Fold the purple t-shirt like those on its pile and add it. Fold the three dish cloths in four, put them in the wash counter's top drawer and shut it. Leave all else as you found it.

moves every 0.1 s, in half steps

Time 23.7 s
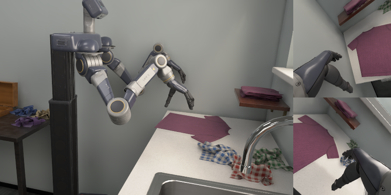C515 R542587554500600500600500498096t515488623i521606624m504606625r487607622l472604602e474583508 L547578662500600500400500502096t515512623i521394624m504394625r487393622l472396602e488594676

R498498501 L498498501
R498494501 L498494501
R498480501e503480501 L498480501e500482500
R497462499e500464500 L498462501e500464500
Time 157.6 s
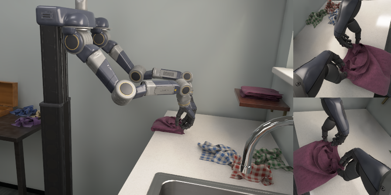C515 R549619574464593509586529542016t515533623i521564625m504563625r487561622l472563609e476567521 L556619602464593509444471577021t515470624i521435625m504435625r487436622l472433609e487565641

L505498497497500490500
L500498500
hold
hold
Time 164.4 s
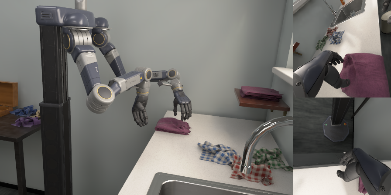C515 R501609547540579454448561560022t515528624i521566625m504565625r487566622l472568609e457567495 L549613591500600500459500591065t515493624i521414626m504414625r487413621l473411609e472578644

L487502500500526500500
L489502501500524500500
L487502502500524500500
L487504502500526500500
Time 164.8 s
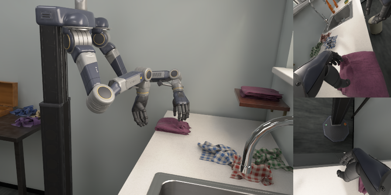C515 R501609547540579454448561560022t515528624i521566625m504565625r487566622l472568609e457567495 L547614591500600500477500597065t515493624i521414626m504413625r487413621l473411609e474577645

L489506501500526500500
L489510501498524501500
L489516501498524501500
L489532501500524500500
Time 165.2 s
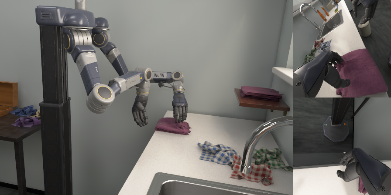C515 R501609547540579454448561560022t515528624i521566625m504565625r487566622l472568609e457567495 L545617591500600500496500600065t515493624i521414626m504413625r487413621l473411609e477575645

L491548500500520500500
L493542499500514500500
L496526500500508500500
L496512502
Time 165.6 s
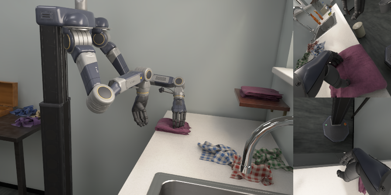C515 R501609547540579454448561560022t515528624i521566625m504565625r487566622l472568609e457567495 L544625591499600500506500600065t515493624i521414626m504413625r487413621l473411609e478574643

hold
Lt500499500
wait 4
L498500501t499500501
hold
L498500501499502498500
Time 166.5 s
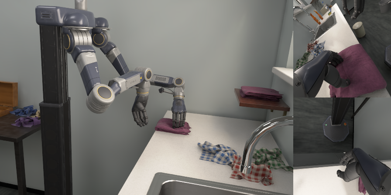C515 R501609547540579454448561560022t515528624i521566625m504565625r487566622l472568609e457567495 L544625591500600500506500600065t515493625i521414626m504413625r487413621l473411609e478574643

hold
L496500502500500500500t500498500i500501500m500501500r500506500l500506500
Lt501493500i500504500m500502500
L498502501t501487499i500507500m500504500
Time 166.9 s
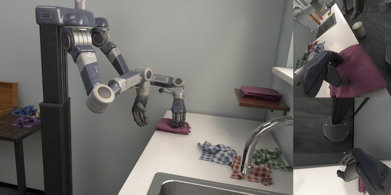C515 R501609547540579454448561560022t515528624i521566625m504565625r487566622l472568609e457567495 L544625591500600500506500600062t515491625i521415626m504414625r487417621l473416610e478574644

L498504501m500504500r500503500l500501500
L498504501t500493499i500505500m500505500r500505500l500504500
L498504501i500505500m500506500r500507500l500507500
Lt500499500r500507500l500507500
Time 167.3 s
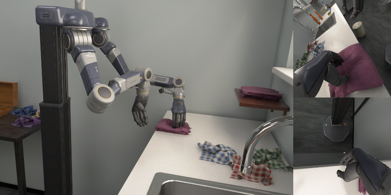C515 R501609547540579454448562560022t515528624i521566625m504565625r487566622l472568609e457567495 L544626591500600500506500600047t516482624i521421626m504420625r487423621l473421609e478574643

L497502499m500504500r500505500l500505500
L497504499i500502500r500504500l500503500
Lm500502500l500503500
Lr500502500
Li500502500m500501500r500502500
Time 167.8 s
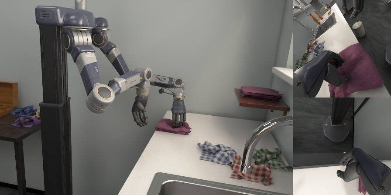C515 R501609547540579454448561560022t515528624i521566625m504565625r487566622l472568609e457567495 L544626591500600500506500600043t516483624i521425626m504425625r487429621l473428609e478574643

Lm500501500l500501500
hold
Lm500501500r500501500l500501500
L493504504
L485504505r500501500
L478504506t500499500
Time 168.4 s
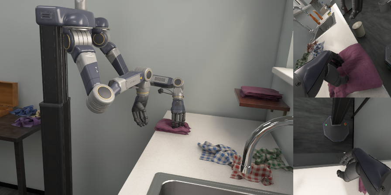C515 R501609546540579454448561560022t515528624i521566625m504565625r487566622l472568609e457567495 L543626591500600500506500600042t514482624i521425626m504426625r487430621l473429609e477575644

L476504505m500501500r500501500l500501500
L474504506t501499500
L474506506i500501500
L477506507
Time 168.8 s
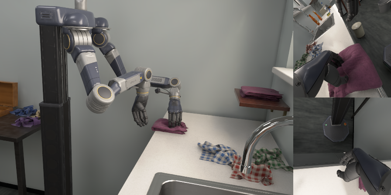C515 R501609547540579454448561560022t515528624i521566625m504565625r487566622l472568609e457567495 L539626592500600500506500600041t514482624i521425626m504427625r487431621l472429609e473578645

L477506507r500501500
L477506507
L475506508
L475506508
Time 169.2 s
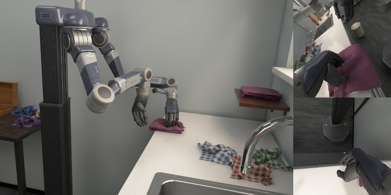C515 R501609547540579454448561560022t515528624i521566625m504565625r487566622l472568609e457567495 L535626593501600500506500600041t513481624i521426626m504427625r487431622l472429609e469580646

L474508506
L480506505
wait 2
L495506503
hold
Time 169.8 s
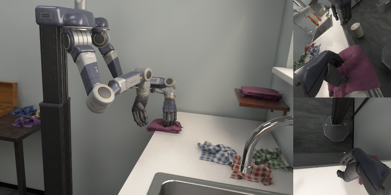C515 R501609547540579454448561560022t515528624i521566625m504565625r487566622l472568609e457567495 L532626594500600500506500600040t513481624i521426626m504427625r487431622l472429609e466582647

hold
hold
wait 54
R495502504499496498500t500491500i500508500m500509500r500509500l501508500
R492504511496494495500t500483500i500516500m500517500r500515500l500514500
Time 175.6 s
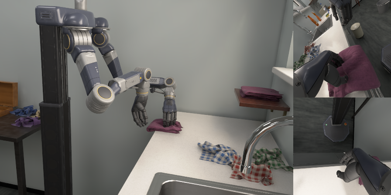C515 R501609547542578454448562558032t515524624i521570625m504571625r487571622l472573609e457567495 L532626594500600500506500600040t513481624i521426626m504427625r487431622l472429609e466582647

R487508520494492492500t500476500i500523500m500523500r501521500l501519500
R481512529493488490500t500481500i500518500m500518500l501515499
R477516540488484486500i500510500r500511499
R476520547487480482500l500505498
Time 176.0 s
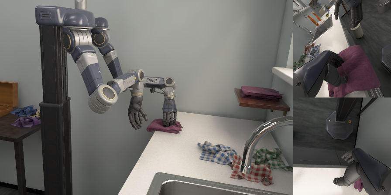C515 R497612554553570453449571548074t515502624i521591625m504592625r488590622l473591609e459568497 L532626594500600500506500600040t513481624i521426626m504427625r487431622l472429609e466582647

R476522552487478482500
R477522553485480483500r500501500
R481524556485480483500
R483524557487478482500
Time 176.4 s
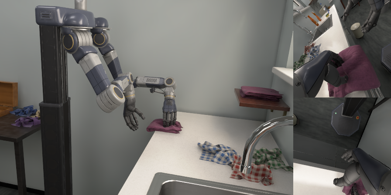C515 R494617566569557456453582532076t515501624i521592625m504592625r487592621l473591609e465569507 L532626594500600500506500600040t513481624i521426626m504427625r487431622l472429609e466582647

R485524556486478480500
R488526557488480479500
R491528563489480478500
R491528564490480476500
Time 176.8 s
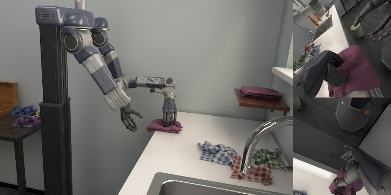C515 R492622579584540463463592517076t515501624i521592625m504592625r487592621l473591609e471572521 L532626594500600500506500600040t513481624i521426626m504427625r487431622l472429609e466582647

R494528565490482476500
R499528565491482478500
R507524564492482479500
R516520559493484481500
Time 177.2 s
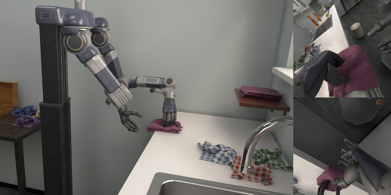C515 R493627594593523472478597506076t515501624i521592625m504592625r487592621l473591609e472574537 L532626594500600500506500600040t513481624i521426626m504427625r487431622l472429609e466582647

R536514547497488486500
R558508532498490492500
R562504512 Ll500501500
R550500498
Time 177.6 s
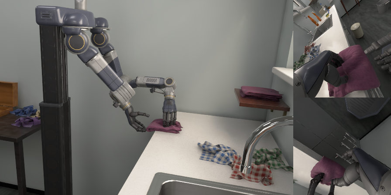C515 R505629599596517477483599503076t515501624i521592625m504592625r487592621l473591609e474571543 L532626594500600500506500600040t513481624i521426626m504427625r487431622l472430609e466582647

R534498492
R519500493
R509500496
hold
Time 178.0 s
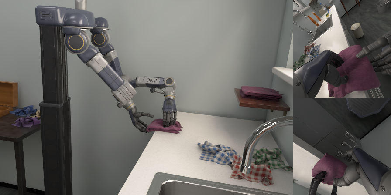C515 R509629598596517477483598504076t515501624i521592625m504592625r487592621l473591609e476570542 L532626594500600500506500600040t513481624i521426626m504427625r487431622l472430609e466582647

hold
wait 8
R504498498
R511498495
R516496492502500499500
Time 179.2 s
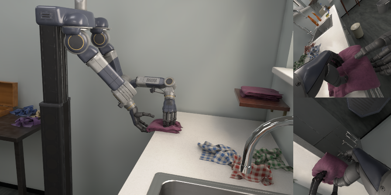C515 R511629598596517477483598504076t515501624i521592625m504592625r487592621l473591609e476570541 L532626594500600500506500600040t513481624i521426626m504427625r487431622l472430609e466582647

R520496490
R521496492
R521498492
R519498493
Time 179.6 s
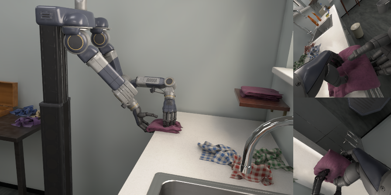C515 R516628596596517477483598504076t515501624i521592625m504592625r487592621l473591609e477569539 L532626594500600500506500600040t513481624i521426626m504427625r487431622l472430609e466582647

R513498496
R505498497
hold
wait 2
Rt500506500i500494500m500495500r500495500l499495501
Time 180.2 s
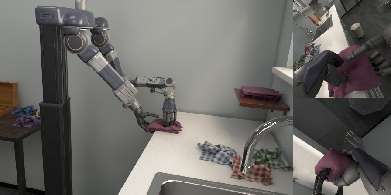C515 R517628596596517477483598504076t515501624i521592625m504592625r487592621l473591609e477568538 L532626594500600500506500600040t513481624i521426626m504427625r487431622l472430609e466582647

Rl499495501
Rt500506500i500495500m500495500r500495500l499497500
Rt500505500i500495500m500495500r500495500l499502499
Rt500505500i500495500m500495500r500495500l499503498
